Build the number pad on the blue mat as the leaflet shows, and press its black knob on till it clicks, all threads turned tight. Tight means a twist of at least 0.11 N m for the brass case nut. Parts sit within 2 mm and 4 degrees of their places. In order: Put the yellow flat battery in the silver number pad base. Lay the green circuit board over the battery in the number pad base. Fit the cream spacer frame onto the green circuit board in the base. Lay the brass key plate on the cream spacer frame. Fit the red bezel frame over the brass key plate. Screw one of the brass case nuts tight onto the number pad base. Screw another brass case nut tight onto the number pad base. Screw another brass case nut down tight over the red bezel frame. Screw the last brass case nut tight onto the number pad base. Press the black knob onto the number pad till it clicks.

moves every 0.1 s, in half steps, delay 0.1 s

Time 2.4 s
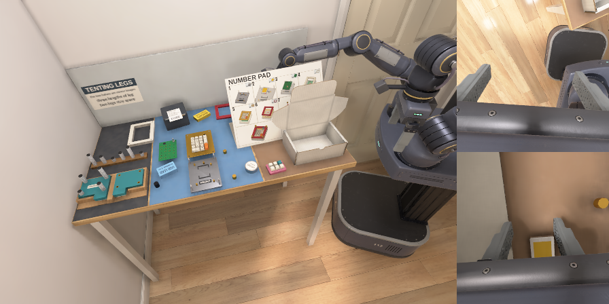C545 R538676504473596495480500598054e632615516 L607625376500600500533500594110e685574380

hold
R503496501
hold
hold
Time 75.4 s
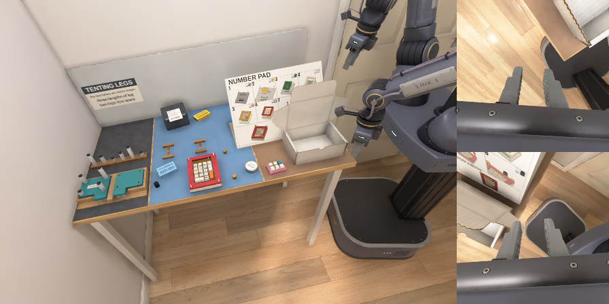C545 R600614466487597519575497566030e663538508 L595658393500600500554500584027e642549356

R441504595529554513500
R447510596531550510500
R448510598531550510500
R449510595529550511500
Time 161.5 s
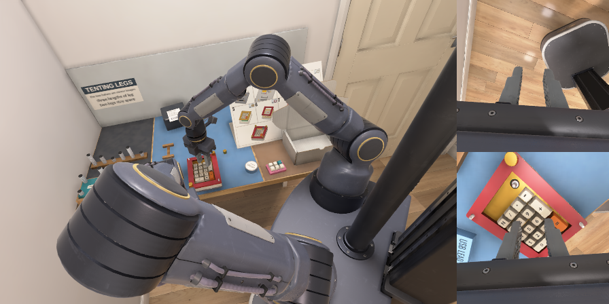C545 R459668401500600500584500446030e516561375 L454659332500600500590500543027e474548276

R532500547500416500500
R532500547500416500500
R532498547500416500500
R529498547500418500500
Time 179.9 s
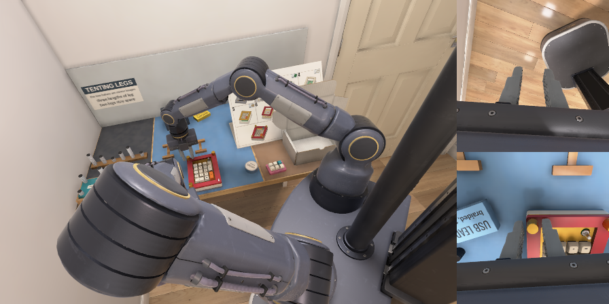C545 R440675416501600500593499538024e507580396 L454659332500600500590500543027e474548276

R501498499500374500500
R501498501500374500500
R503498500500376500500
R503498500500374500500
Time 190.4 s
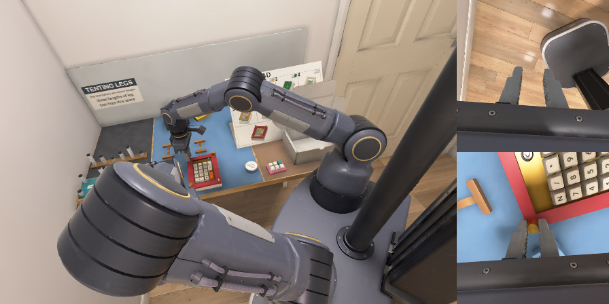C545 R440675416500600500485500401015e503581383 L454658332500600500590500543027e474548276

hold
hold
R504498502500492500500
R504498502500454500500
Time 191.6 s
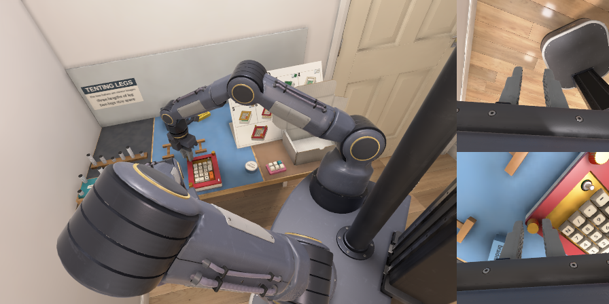C545 R440675416501600500588500452025e505580390 L454658332500600500590500543027e474548276

R504498502500380500500
R503498500500382500500
R503498500500382500500
R501498499500380500500
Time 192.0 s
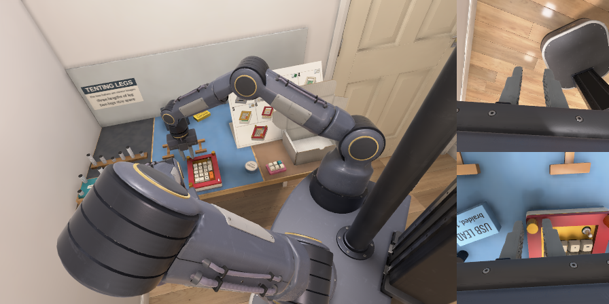C545 R440675416500600500595500532025e507580395 L454658332500600500590500543027e474548276

R503498500500380500500
R503498500500382500500
R503498500500384500500
R501498499500382500500
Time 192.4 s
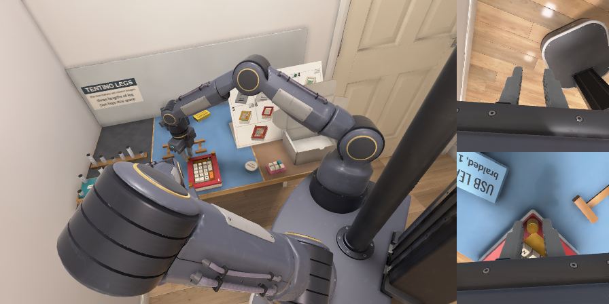C545 R440675416500600500540500592025e509580400 L454658332500600500590500543027e474548276

R501498499500382500500
R503498500500380500500
R503498500500382500500
R503500500500382500500
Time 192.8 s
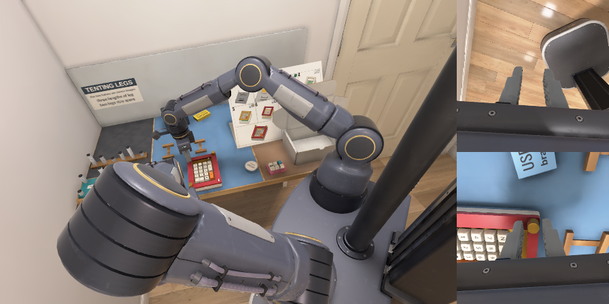C545 R440675416500600500459500591025e510582405 L454658332500600500590500543027e474548276

R501500499500380500500
R503500500500382500500
R503498500500390500483
R503498500500428500500
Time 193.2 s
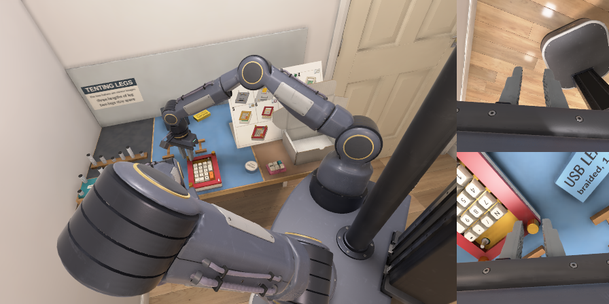C545 R440675416500600500405500531025e512584410 L454658332500600500590500543027e474548276

R501498499500470500500
hold
hold
hold
R503498500500508500500
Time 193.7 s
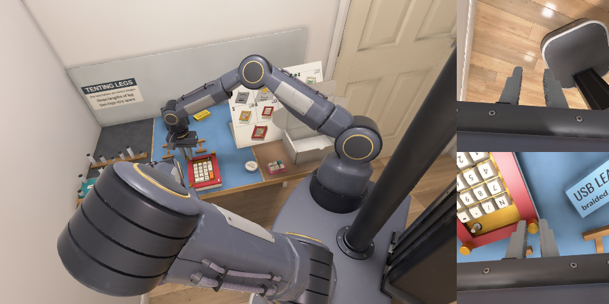C545 R440675416500600500400500509015e512585411 L454658332500600500590500543027e474548276

R503498500500546500500
R503498500500588500500
R503498500500614500500
R503498500500618500500
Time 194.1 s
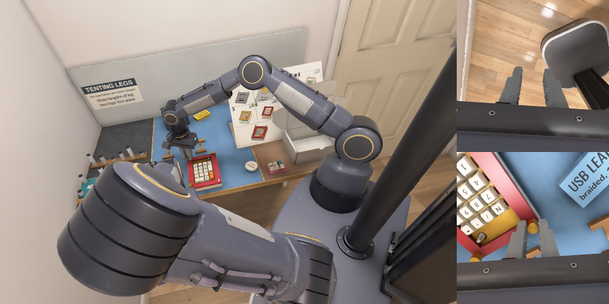C545 R440675416500600500408500539015e512584410 L454658332500600500590500543027e474548276

R503498500500618500500
R503498500500618500500
R503498500500616500500
R503498500500618500500
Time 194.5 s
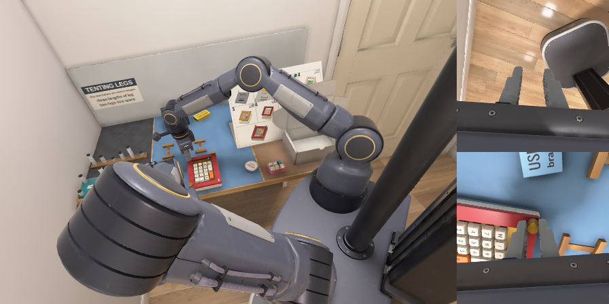C545 R440675416500600500466500594015e510582405 L454659332500600500590500543027e474548276

R503498500500616500500
R503498500500620500500
R503498500500618500500
R503498500501618499500
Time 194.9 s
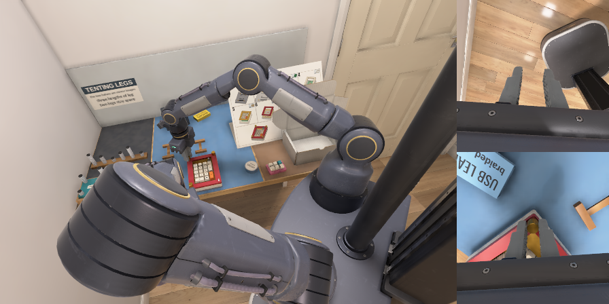C545 R440675416500600500547500588015e509580400 L454658332500600500590500543027e474548276

R503498500501616499500
R503498500500618500500
R503498500500618500500
R503500500500618500500
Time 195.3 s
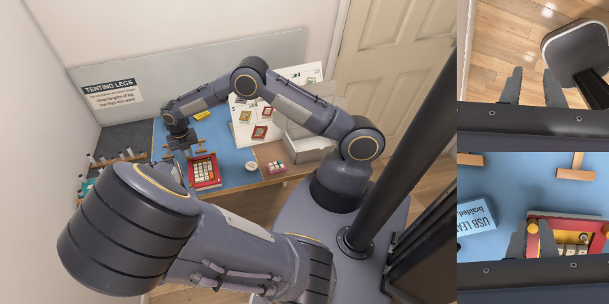C545 R440675416500600500597500525015e507580395 L454659332500600500590500543027e474548276

R504500499500616500500
R503500497500620500500
R501500499500618500500
R503500500500620500500
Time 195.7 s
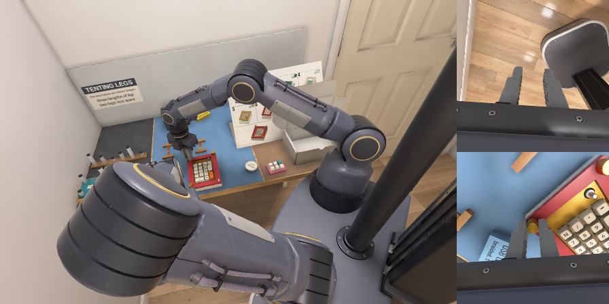C545 R440675416500600500584500446015e505580390 L454658332500600500590500543027e474548276

R503498500500620500500
R504498499500612500500
R503498500500572500500
R503498500500530500500
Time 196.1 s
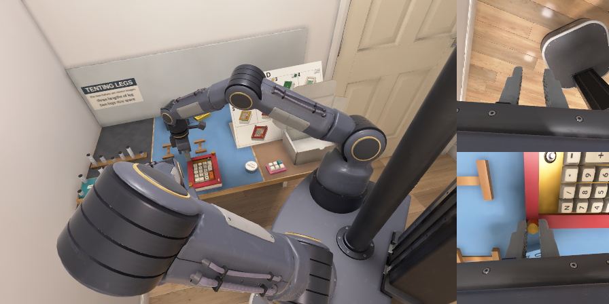C545 R440675416500600500518500402015e503581384 L454659332500600500590500543027e474548276

hold
hold
R501498499500544500500
R501498499500580500500
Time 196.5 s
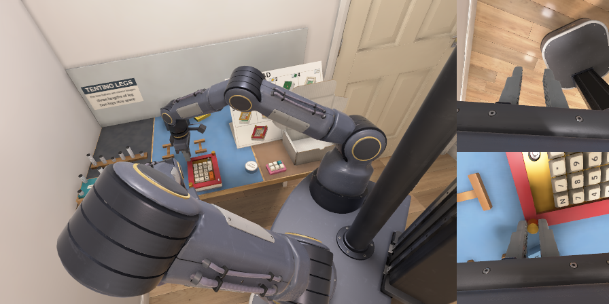C545 R440675416500600500505500400015e503581384 L454658332500600500590500543027e474548276

R501498499500566500500
hold
R504500499500506500500
hold
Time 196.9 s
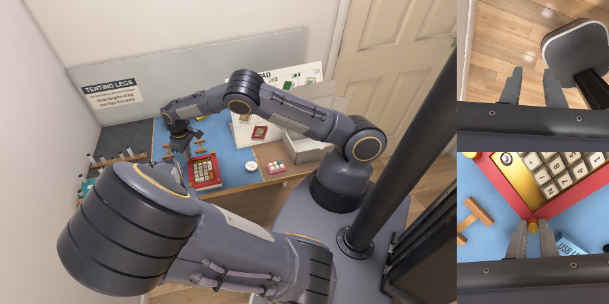C545 R440675416500600500466500406015e502582381 L454659332500600500590500543027e474548276

hold
R504500499500500500511
hold
hold
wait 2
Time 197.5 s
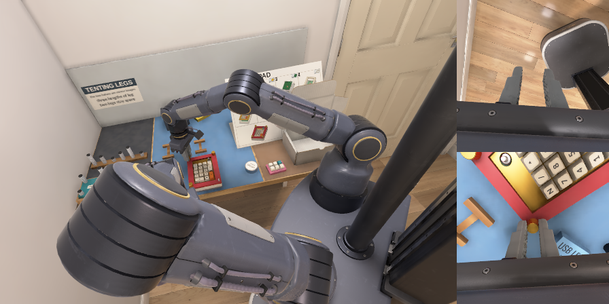C545 R440675416500600500465500406015e502582381 L454659332500600500590500543027e474548276

hold
R501492501500498500504
R508468503500494500500
R520442504500484500500
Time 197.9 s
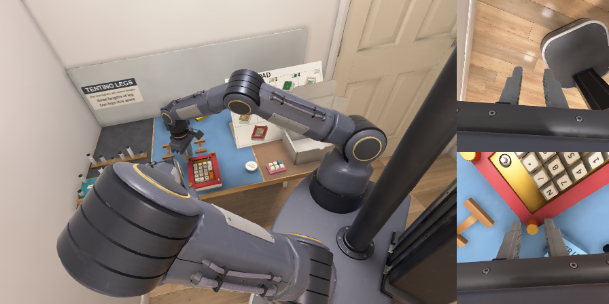C545 R440675415500600500466500406030e502582381 L454659332500600500590500543027e474548276

R549422506500462500500
R575414510500442500500
R593414515500428500500
R598416516500422500500
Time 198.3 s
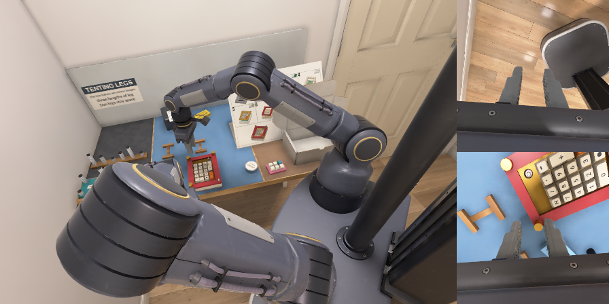C545 R449661417500600500489500401030e510569381 L454659331500600500590500543027e474548276

R601418516500420500500
R597420514499420499500
R597418514500420497500
R600416517501420499500
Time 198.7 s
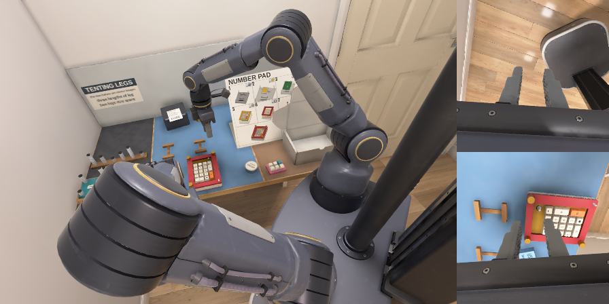C545 R468645420499600500543500410030e529551385 L454659332500600500590500543027e474548276

R598420516500422500500
R601418516499420499500
R598418516500420497500
R596420515501424499500
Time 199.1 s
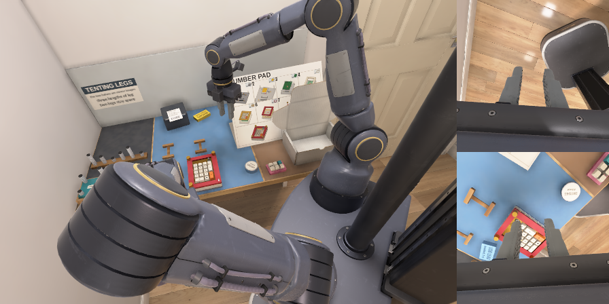C545 R488628423499600500585500447030e553540389 L454658332500600500590500543027e474549276

R596420515501424499500
R594422514499426499500
R577436510499438499500
R555454507500456497500
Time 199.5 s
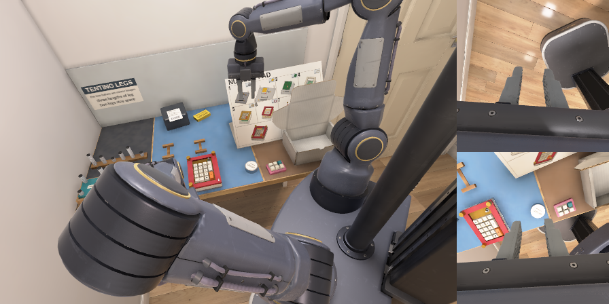C545 R507612426499600500600501498030e576537392 L454658332500600500590500543027e474549276

R528476504500476497500
R511490500
hold
hold
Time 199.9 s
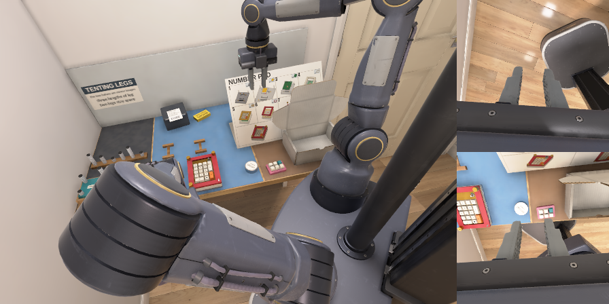C545 R514606427500600500598500519030e583538393 L454658332500600500590500543027e474549276

hold
hold
hold
R500498497
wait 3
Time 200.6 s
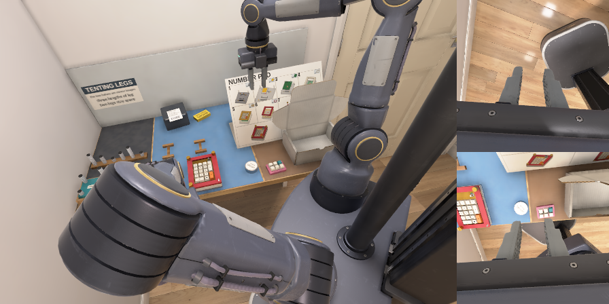C545 R514606427501600500598499519030e583537393 L454658332500600500590500543027e474549276

B498499501
B494497506
B486494513
B478491520
B470488526
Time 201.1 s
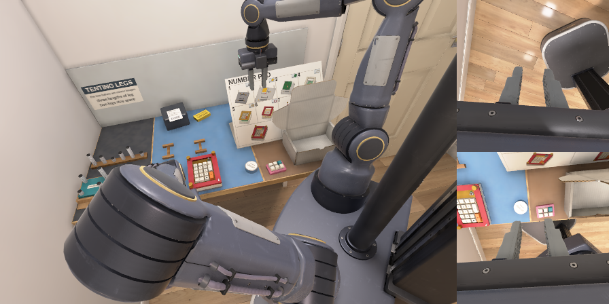C545 R514606426501600500598499520030e585538392 L456659330500600500589500545027e477548274

B464485532
B457481539
B452478544
B446475550
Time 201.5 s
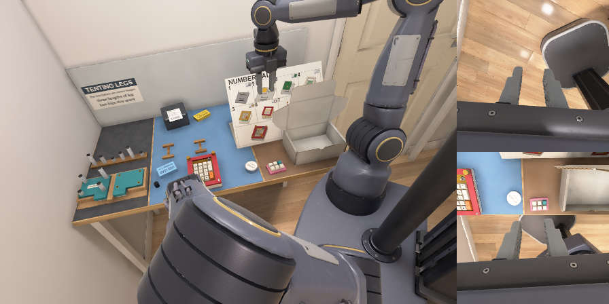C545 R520606418501600500596499529030e594538391 L471658317500600500585500552027e496548264

B442474553
B439472556
B436471558
B433469561
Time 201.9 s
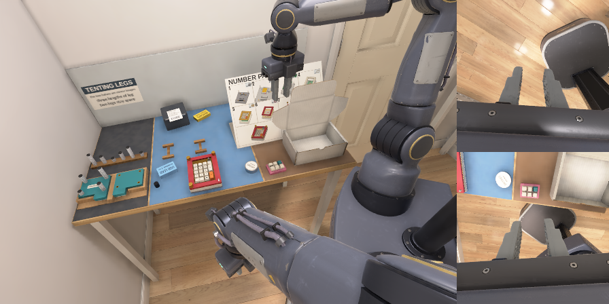C545 R532606407501600500591499543030e608538392 L498658300500600500577500564027e531548251

B431467564
B431467564
B433468562
B433469562
